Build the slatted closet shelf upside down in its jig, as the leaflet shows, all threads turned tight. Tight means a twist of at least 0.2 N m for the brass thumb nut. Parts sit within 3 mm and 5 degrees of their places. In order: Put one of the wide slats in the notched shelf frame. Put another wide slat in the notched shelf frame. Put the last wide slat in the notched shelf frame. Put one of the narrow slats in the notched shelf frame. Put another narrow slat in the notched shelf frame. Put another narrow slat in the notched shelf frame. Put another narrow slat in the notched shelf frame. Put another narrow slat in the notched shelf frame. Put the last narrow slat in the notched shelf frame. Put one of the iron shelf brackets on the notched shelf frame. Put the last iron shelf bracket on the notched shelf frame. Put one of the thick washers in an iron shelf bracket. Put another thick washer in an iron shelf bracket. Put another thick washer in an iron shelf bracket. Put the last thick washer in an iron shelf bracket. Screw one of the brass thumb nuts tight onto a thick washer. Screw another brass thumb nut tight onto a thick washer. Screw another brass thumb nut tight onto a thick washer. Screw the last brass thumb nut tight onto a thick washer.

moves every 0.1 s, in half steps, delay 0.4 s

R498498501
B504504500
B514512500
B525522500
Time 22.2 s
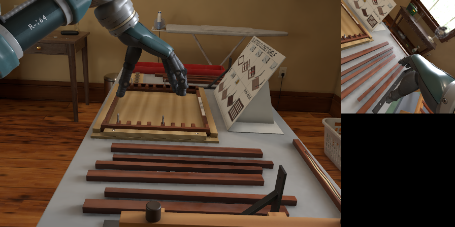C522 R492553405499600500594500535096t515488623i521606624m504606625r487607622l472604602e418540342

B531528500
B528526500
B517516500
hold
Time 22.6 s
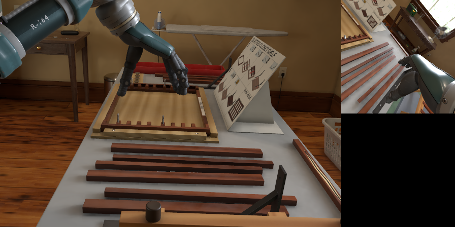C522 R493553407500600501594500535096t515488623i521606624m504606625r487607622l472604602e419540344

hold
hold
hold
hold
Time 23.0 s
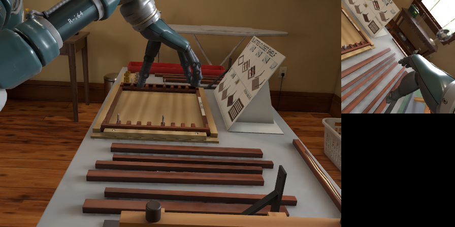C522 R500553422499600500593501536096t515488623i521606624m504606625r487607622l472604602e426540357

hold
hold
hold
hold
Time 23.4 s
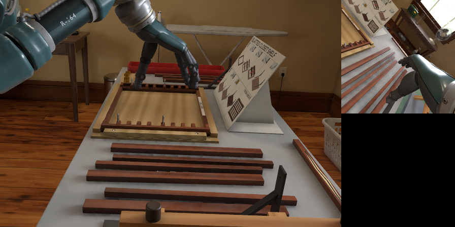C522 R499553419499600500594501535096t515488623i521606624m504606625r487607622l472604602e425540356

hold
Ri501500500r500487501l500497502
Ri502500500m501500500r500460494l502476507
Ri502500500m502500500r502440468l506444494
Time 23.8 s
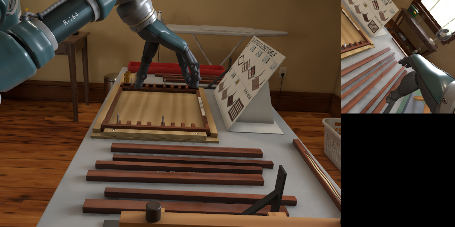C522 R499553419499600500594501535096t515488623i521606624m504606625r487607622l472604602e426540356

Rm502500500r503451451l507440465
Rr503478455l504465454
Rl501493468
Rl500501487
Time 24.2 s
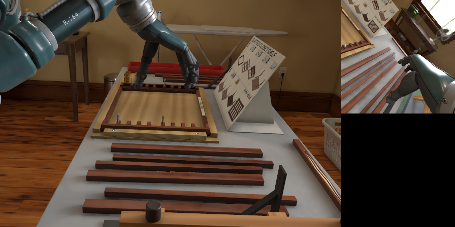C522 R499553419499600500594501535096t515488623i523605624m505606625r487562612l474573609e426540356

Rt500501500i500497501m500499500r500500497l501501495
R499510504500492500500t500506501i500490501m500493500
R503528505500480500500t500511501i500486501m500488500
R509558506500460500500t500515501i501488500m500488500
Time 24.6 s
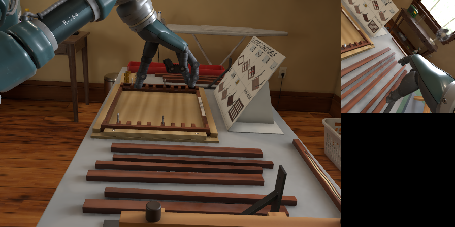C522 R499553419499600500594501535096t515488623i523606624m506606625r490540568l478539563e426540356

R512582508500442500500t500513500i501489500m500488500
R514600508500430500500t500512500i500489500m500488500
R516608509501426498500t500513500i500489500m500488500
R518612509501424498500t500513500i500489500m500488500
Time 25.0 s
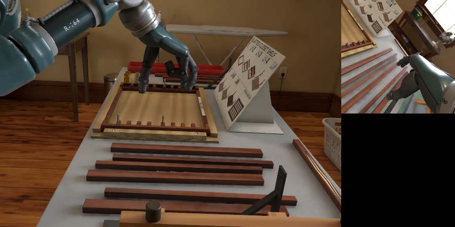C522 R500559420499600500588501548079t515499624i523591626m506595625r490540566l479539560e424542357

R518612509501422498500i500495500m500490500
R518610509501424498500t500502500i500496500m500495500e549528532
R516610509501426498500t500502500m500497500e553550548
R511594511501440498500t500503499i500496499m500498499l500500499
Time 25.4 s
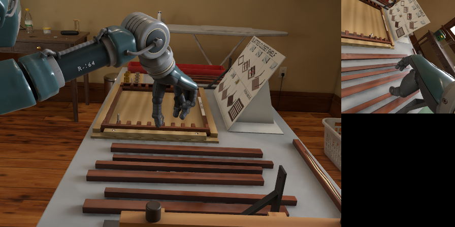C522 R503577421499600500560500580052t515513624i524579626m506582625r490540566l479539560e423545358

R506570508501458498500t500499500i500499500m500499500
R501538504499476498500t500500501i500501500
Rt500500501i500501500
R498500499t500501500
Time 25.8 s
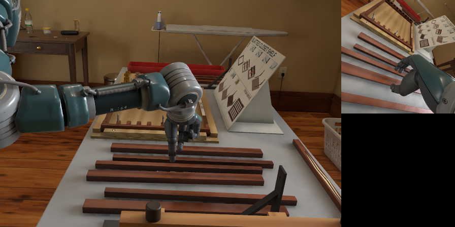C522 R507600423499600501512500599040t515519624i524573626m506574625r490540566l479539560e433550364

hold
hold
hold
hold
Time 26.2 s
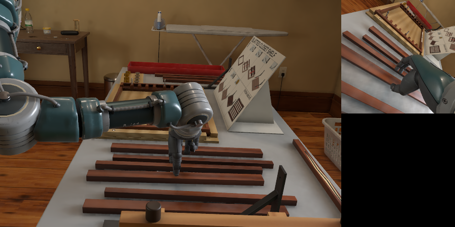C522 R508607424500600500497500600038t515520625i524573625m506573625r490540566l479539559e437555369

hold
R496496501
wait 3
R498516499
R501530498499500502500t500503500i500498500m500497500
R501538498t500505500i500496500m500495500
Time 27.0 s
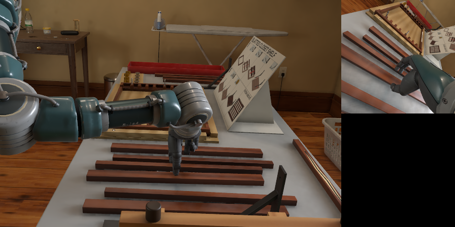C522 R508606423500600500498500600038t515520625i524573625m506573625r490540566l479539559e437555369

R500528500t500505500i500496500m500495500
R498518501t500505500i500496500m500495500
R496506501t500501500i500501500m500499500
Rt501515496i499494499m500494498r500500499l500500499
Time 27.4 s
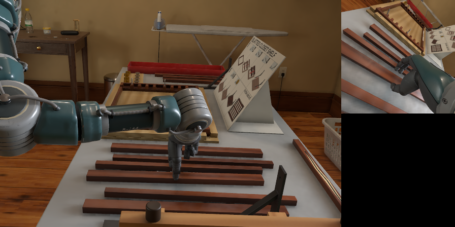C522 R508611423499600500498500600033t515523625i524571625m506571625r490540566l479539559e437557370

Rt503528490i498488497m500488495r500500497l500500497
Rt503533487i498485495m500485493
Rt503529489r500500497l501500497
Ri499485496m499485494r500500497
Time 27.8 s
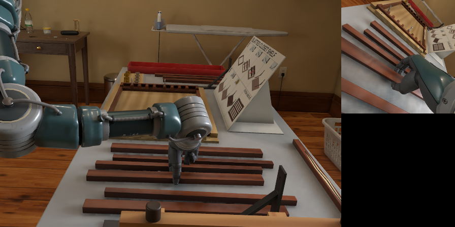C522 R508614423499600500498500600027t515526624i524568625m506568625r490540566l479539559e437557371

R498488501t502526491i499487497m499486495r500500497l501501498
R499468502t502524492i499489497m499487496r500500497l500500498
R502442515500506500500t502521493i498490497m499489496r500500497l500500498
R507420543501516498500t501517495i499492498m499491497l500500498
R510420577500530500500t501515496i499493498m500492497r499501498l500501498
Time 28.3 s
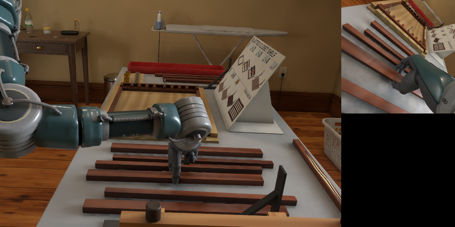C522 R508614423499600500498500600024t516528624i524567625m507567625r491540561l479539555e437557371

R516434608502540501500t501513496i499493498
R519454627502548501500t501513497i499494499l500501499
R522468634502552499500r500502499l500501499
R521478636502552499500t501518495i499492498m499491497
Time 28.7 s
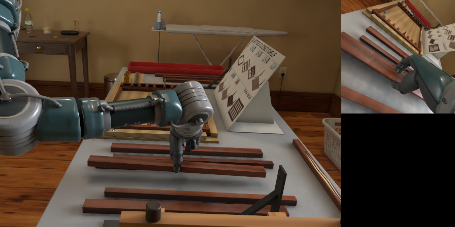C522 R509602428499600500505500600025t515527624i524567625m506567625r491540558l479540552e439555370

R521482638502552501500
R523486639502554501500t501517495r500501499
R522492641502554501500t501516495i499493498m500492497e539550623
R520496640501554498500
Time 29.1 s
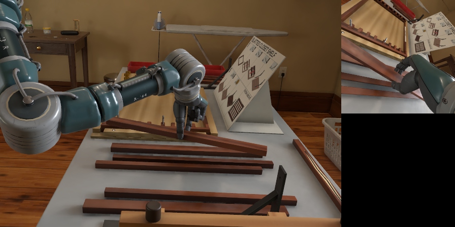C522 R513594453499600501537500593026t515527624i523567625m507567625r490541557l478541551e446561381

R520500640500554500500t501515496
R523502639500554500500t501517495m499491497
R523506637502554501500t501518495i499492498
R521510638502554501500e520494648
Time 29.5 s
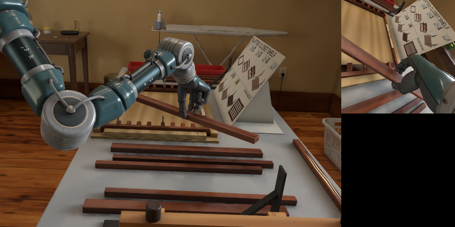C522 R518591481498600502567499574025t515527624i523567625m506567625r490543556l478542551e455570404

R519514638500554500500e524470641
R522518634500552500500e519458644
R521526630500550500500e513444642
R514536607499542502500e511440619
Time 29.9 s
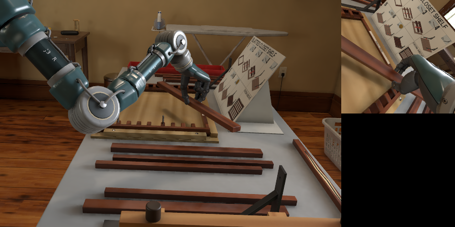C522 R523592508499600503590499544025t515527624i523567625m506567625r490543556l478542551e460573434

R509538573500530500500e512444580
R505532535500516500500e507466541
R499518510e502484517
hold
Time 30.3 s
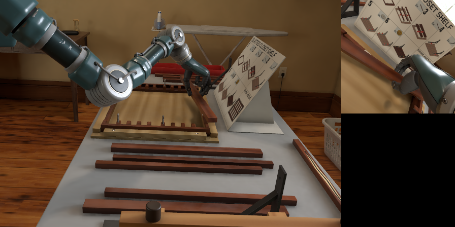C522 R528596535500600504599500511025t515527624i523567625m506567625r490543556l478542551e463562461

hold
hold
R498500499500502500500
hold
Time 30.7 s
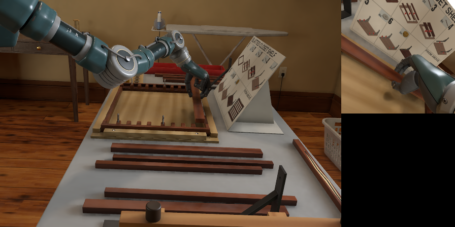C522 R529601543500600504600500501025t515527624i523567625m506567625r490543556l478542551e464558466

R498498499500500500500
hold
hold
R498508499500498500500
